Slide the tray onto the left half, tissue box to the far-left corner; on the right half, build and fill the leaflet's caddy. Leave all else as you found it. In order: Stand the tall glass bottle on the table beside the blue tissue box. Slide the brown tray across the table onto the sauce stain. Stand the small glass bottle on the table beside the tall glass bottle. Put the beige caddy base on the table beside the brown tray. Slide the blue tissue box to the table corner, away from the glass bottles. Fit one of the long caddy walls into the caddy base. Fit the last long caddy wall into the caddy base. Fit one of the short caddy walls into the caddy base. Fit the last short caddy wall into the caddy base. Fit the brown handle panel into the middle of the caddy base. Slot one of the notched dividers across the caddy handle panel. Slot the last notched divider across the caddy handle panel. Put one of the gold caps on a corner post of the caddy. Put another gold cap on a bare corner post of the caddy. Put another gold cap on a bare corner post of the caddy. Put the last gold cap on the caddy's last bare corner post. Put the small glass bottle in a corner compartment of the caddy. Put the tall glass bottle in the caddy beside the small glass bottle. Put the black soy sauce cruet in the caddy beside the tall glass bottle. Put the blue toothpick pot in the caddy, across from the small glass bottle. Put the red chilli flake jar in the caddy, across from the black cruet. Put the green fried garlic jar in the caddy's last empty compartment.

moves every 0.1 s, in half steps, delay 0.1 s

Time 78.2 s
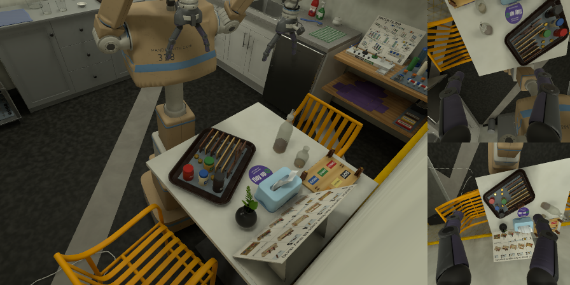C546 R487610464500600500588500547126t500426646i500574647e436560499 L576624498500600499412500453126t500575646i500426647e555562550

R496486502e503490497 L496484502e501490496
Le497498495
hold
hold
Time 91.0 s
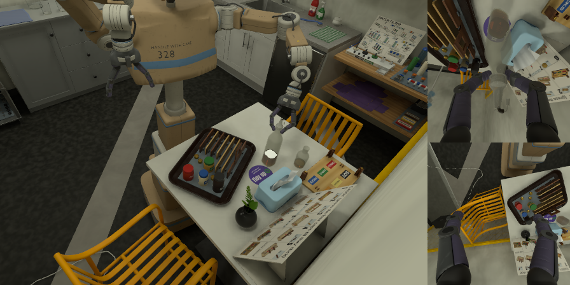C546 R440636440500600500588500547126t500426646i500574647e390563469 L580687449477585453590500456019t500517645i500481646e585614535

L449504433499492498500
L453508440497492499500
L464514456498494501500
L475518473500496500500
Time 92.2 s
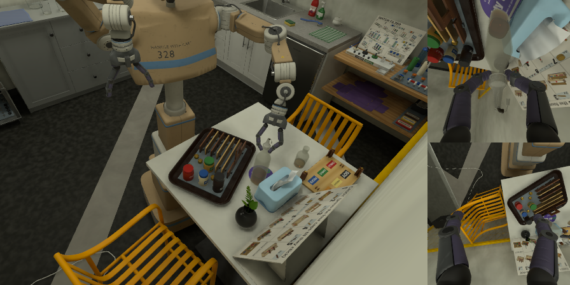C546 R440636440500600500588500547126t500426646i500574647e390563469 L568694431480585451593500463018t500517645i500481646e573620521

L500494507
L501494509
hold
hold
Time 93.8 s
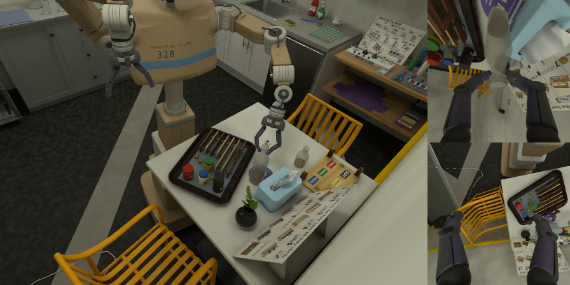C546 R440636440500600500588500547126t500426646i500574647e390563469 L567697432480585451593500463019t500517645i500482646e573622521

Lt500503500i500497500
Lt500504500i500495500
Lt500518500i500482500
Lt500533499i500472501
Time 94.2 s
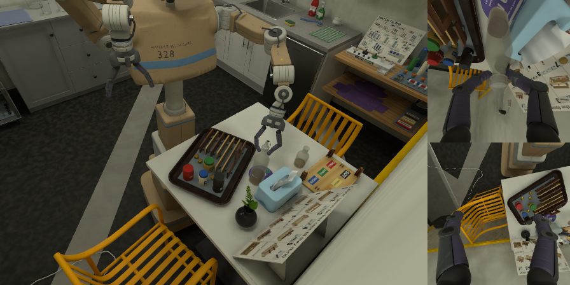C546 R440636440500600500588500547126t500426646i500574647e390563469 L567697432480585451593500463027t500522646i500478646e573622521

L498496504t500539498i500464500
Lt500538499i500462500
Lt500522501i500474500
Li500484499
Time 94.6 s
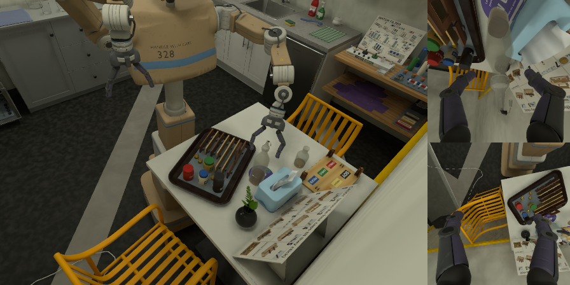C546 R440636440500600500588500547126t500426646i500574647e390563469 L567697432480585451593500463114t500567646i500436648e573622521

Lt500504500i500494499
Lt500504500
Lt500502500
hold
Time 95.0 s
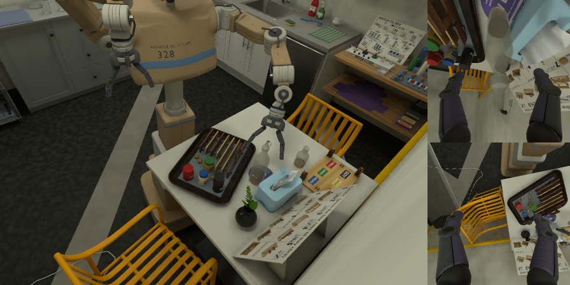C546 R440636440500600500588500547126t500426646i500574647e390563469 L567697432480585451593500463126t500575646i500427647e573622521

Lt500499500
L498494504
L498478504
L498458504
L499440506
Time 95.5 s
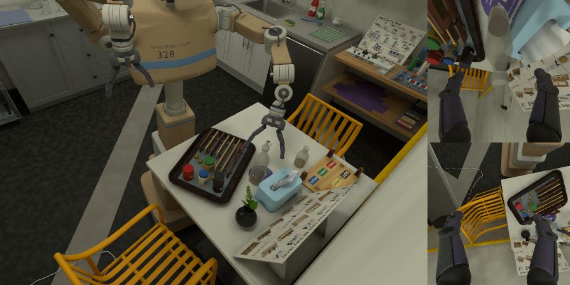C546 R440636440500600500588500547126t500426646i500574647e390563469 L567694432481585451593500463126t500575646i500427647e574620521

L499432506
L499434506
L497446509
L487468528504500499500
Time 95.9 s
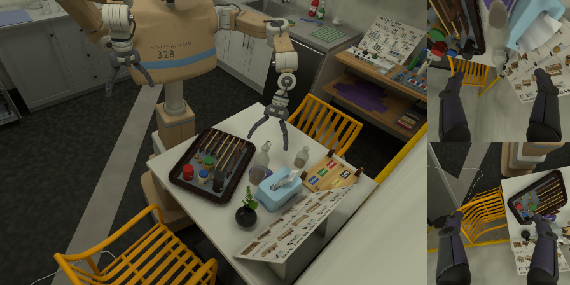C546 R440636440500600500588500547126t500426646i500574647e390563469 L567681432481585451593500463126t500575646i500426647e574613523

L478488548508500497500
L469510573512502497500
L463526589514504496500e529492534
L458538597516504495500e524496530
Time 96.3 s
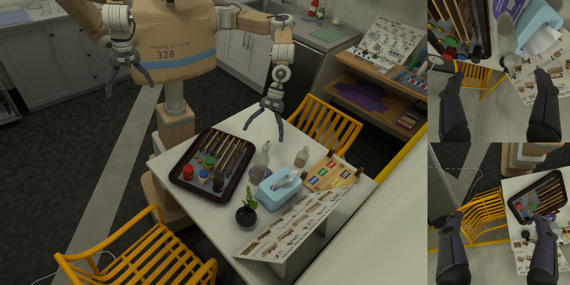C546 R440636440500600500588500547126t500426646i500574647e390563469 L561683445483588457593500462126t500575646i500426646e580611530

R499498503499500498500 L458542597517504494500e521506525
L457546595517504494500e518514520
L458548592516502495500e514518515
L458552592516502495500e507516507
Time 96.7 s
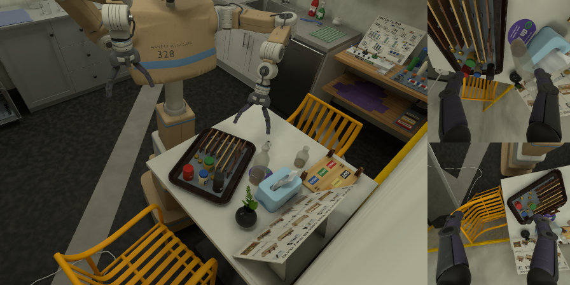C546 R440636440500600500588500547126t500426646i500574647e390563468 L553692464486593467592499460126t500575646i500426646e585612535

L459554594516504495500
L458558592516504495500
L461558587516502495500
L463564582514502496500
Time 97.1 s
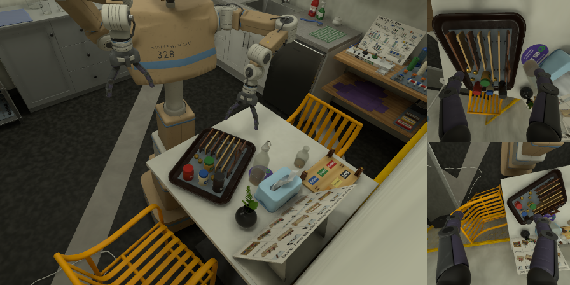C546 R440636440500600500588500547126t500426646i500574647e390563469 L545704483490597476591499459126t500575646i500426646e586617536

L467570577514504496500
L471572562511504495500
L479570545508502497500
L488554525
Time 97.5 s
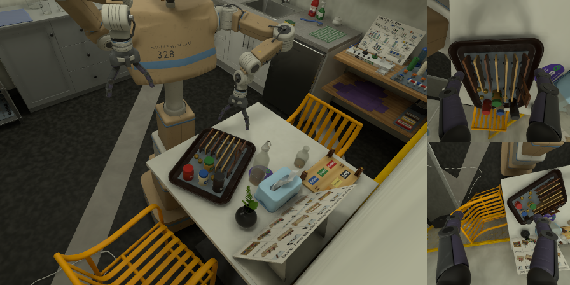C546 R440636440500600500588500547126t500426646i500574647e390563469 L539719495492598484590500457126t500575646i500426646e584626533

L496536512e492524495
L499516506e495506496
Le496500498
L498498501
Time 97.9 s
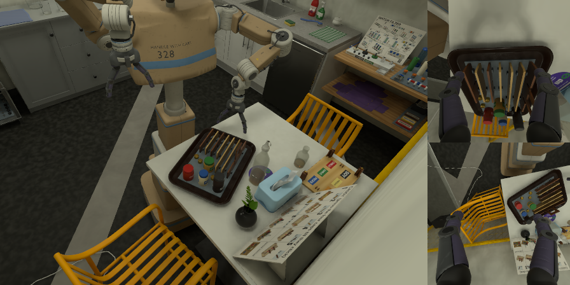C546 R440636440500600500588500547126t500426646i500574647e390563468 L538724497492598485590500457126t500575646i500426646e584629533

R498498504
L499500503
L499512503
L499530503
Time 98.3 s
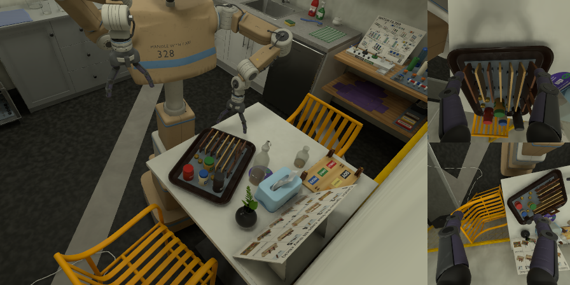C546 R440636440500600500588500547126t500426646i500574647e390563468 L538726497492598484590500457126t500575646i500426646e584630533

L501548502
L501558502
L499558503499500498500
L499554503
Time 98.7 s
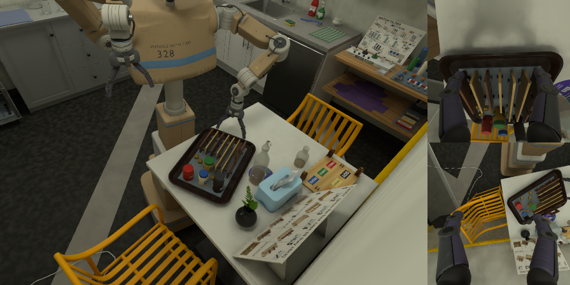C546 R440636440500600500588500547126t500426646i500574647e390563468 L539737496492599485590500457126t500575646i500426646e582638533

L499544503
L499534503
L498526504
L501518504
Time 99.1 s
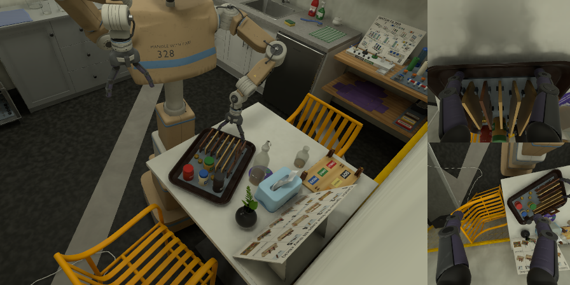C546 R440636440500600500588500547126t500426646i500574647e390563468 L539745496493599485590500457126t500575646i500426646e580644533

L509508511500502500500
L520504523500504500500
L536504536500508500500
L549504547500510500500i500502501
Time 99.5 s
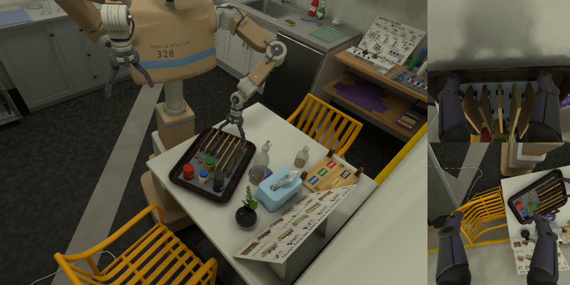C546 R439636440501600500588499547126t500426646i500574647e390563468 L542746499492598484589500455126t500576646i500424646e583644537

L559504554500512500500t500498501e537482550
L563502557501512502500i500503502e535482554
L563502557503512501500i500504502
L564504554502514499500i500504502e529494567
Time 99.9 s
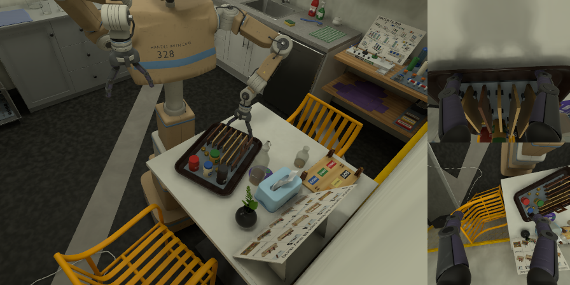C546 R439636440501600500588500547126t500426646i500574647e390563469 L554746509491598485585500447126t500576646i500424646e591640548

L564504551500512500500t500497501i500504502e524498570
L566504550502512499500i500505502e520494563
L567504552502512499500
L568504549503510501500i500506502
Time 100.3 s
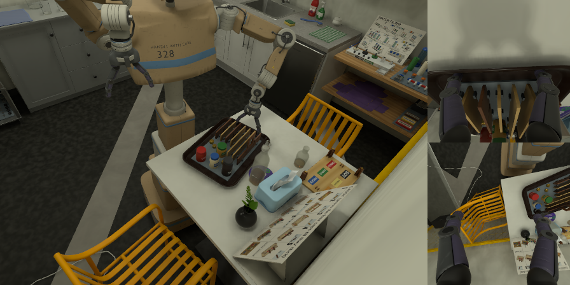C546 R439636440501600500588500547126t500426646i500574647e390563468 L567746518490598486580500440126t500575646i500424646e595638562

L569504548500510500500
L568502546500510500500i500506502e507496551
L569504548502508499500t500497501e504498543
L567504544502508499500e502496537
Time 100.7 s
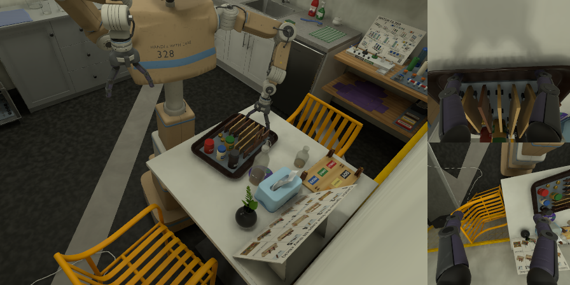C546 R440636440501600500588500547126t500426646i500574647e390563468 L580746526488598486575500434126t500575646i500425646e597636573

L570504545502508499500t500496501
L572504544502508499500i500507503
L572502544502506499500
L572502544502506499500
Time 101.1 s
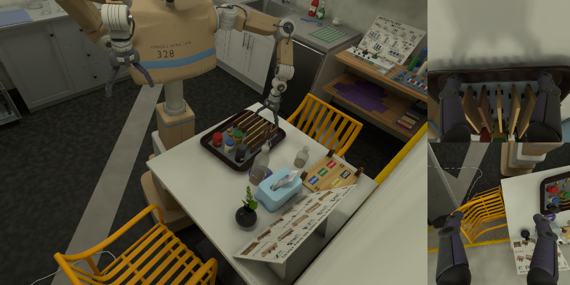C546 R440636440501600500588500547126t500426646i500574647e390563468 L594746534488598487571500430126t500575645i500425646e597634579

L569504543500506500500
L568504542500506500500t500497502i500507503
L566504543
L563504538502504499500
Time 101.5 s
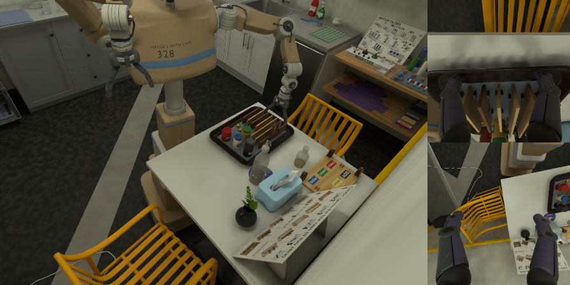C546 R439636440501600500588500547126t500426646i500574647e390563468 L608746542487598488568500427126t500575646i500425647e597634581

L552504533502504499500i500507502
L542504528i500507502
L531504522502502499500i500507502
L523504516t500496501
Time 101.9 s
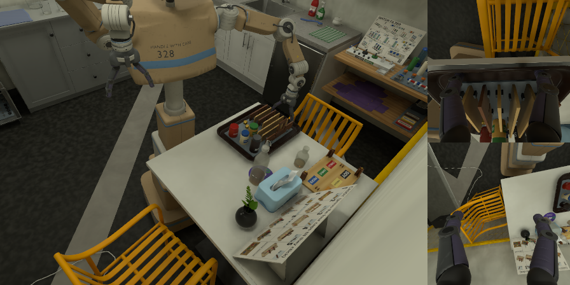C546 R440636440501600500588500547126t500426646i500574647e390563468 L617746547487598488566500425126t500575646i500426647e597635580

L512504511
hold
hold
L499484506t500492501i500510501
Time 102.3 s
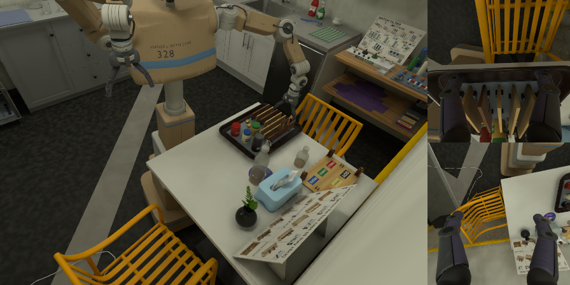C546 R440636440500600500588500547126t500426646i500574647e390563468 L619746547487598489566500425126t500575646i500426647e597635579

L498462504t500486500i500513500
L500434493498496501500i500510499
L497414478495492503500t500491500i500508499
L498412453493484507500t500494500i500510499
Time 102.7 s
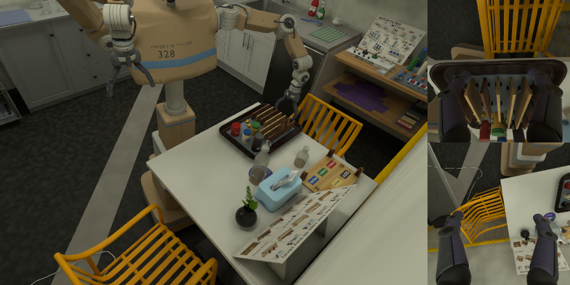C546 R440636440500600500588500547126t500426646i500574647e390563468 L620735546487598487568499427104t500561646i500440647e597629585

L498420432490478511500t500495500i500511500
L501434413489472512500t500495500i500512500
L504448407486470512500t500494500i500512500
L504454404484468513500t500492500i500512500
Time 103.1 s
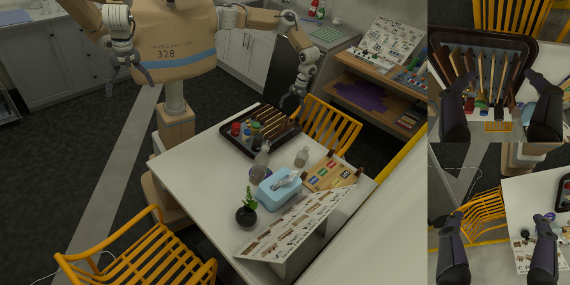C546 R440636440500600500588500547126t500426646i500574647e390563468 L620722529483596476580500440083t500554646i500454647e598626581

L503456402482468512500t500492500i500512500
L503458405482468509500t500492500i500512500
L501458403481468508500t500492500i500505500
L503458405481468508500t500492500i500505500
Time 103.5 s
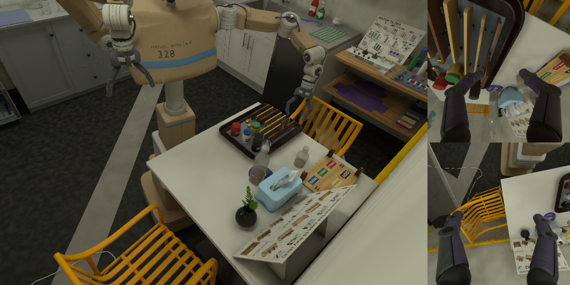C546 R440636440500600500588500547126t500426646i500574647e390563468 L622713509483590461592500461060t500544646i500466647e598626574

L501458406480468506500t500491500i500503500
L501460403479466504500t500498499i500505499
L501462403481466503500t500491498i500517496
L501466406481468503500t500495500i500501500
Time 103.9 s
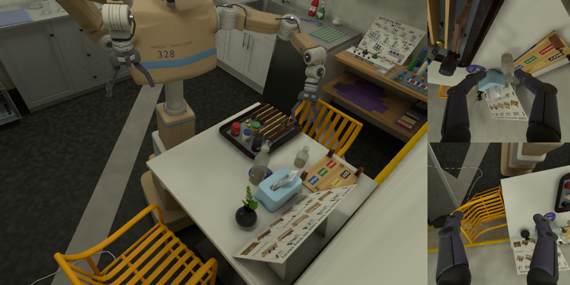C546 R440636440500600500588500547126t500426646i500574647e390563468 L623706488490584446599500483047t500536645i500473646e598628569

L501468406479468501500i500497501
L500478416481472500500t500499501
L498488432484476498500t500499500
L499506455489482498500
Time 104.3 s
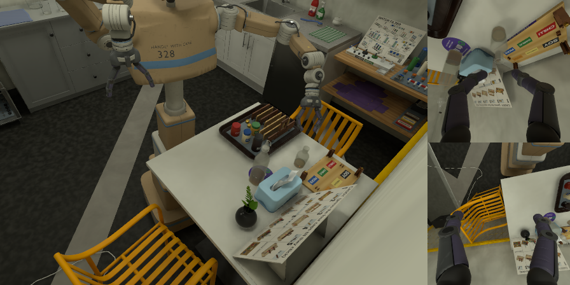C546 R440636440500600500588500547126t500426646i500574647e390563468 L624701470501576435600501503044t500532646i500470647e597631563

L498522475493490497500
L497540492
L496552501
L497548502
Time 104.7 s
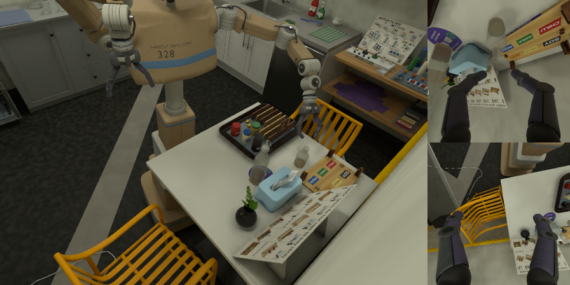C546 R440636440500600500588500547126t500426646i500574647e390563469 L624709467505575434600500507044t500531646i500470647e595636560

L497532502
L497514502
hold
hold
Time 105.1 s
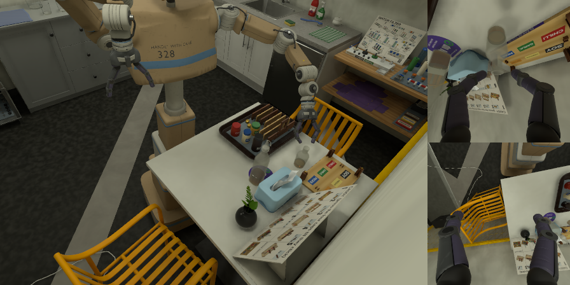C546 R440636440500600500588500547126t500426646i500574647e390563469 L624714467505574433600500507044t500531646i500470647e594639559

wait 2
L496496498
hold
L494496499
hold
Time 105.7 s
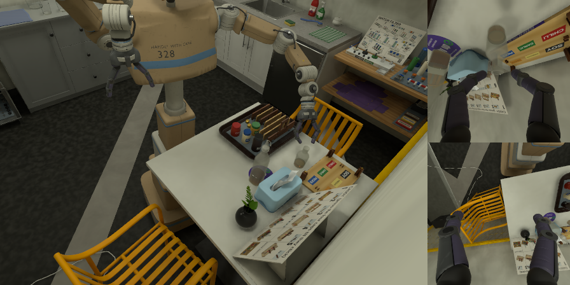C546 R440636440500600500588500547126t500426646i500574647e390563469 L624714466505574433600500507044t500531646i500470647e594639558

hold
hold
L496506493
L494516483
L494524476
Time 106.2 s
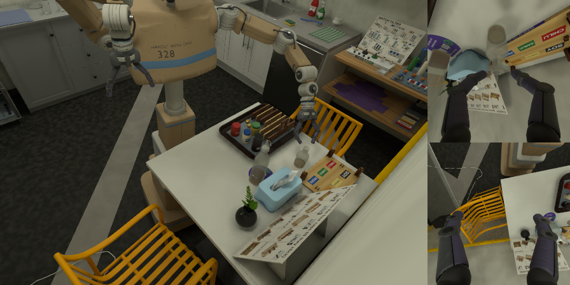C546 R440636440500600500588500547126t500426646i500574647e390563469 L624715465505574433600500507044t500531646i500470647e593640556

L495524474
L497522478
L497516485
L496506493
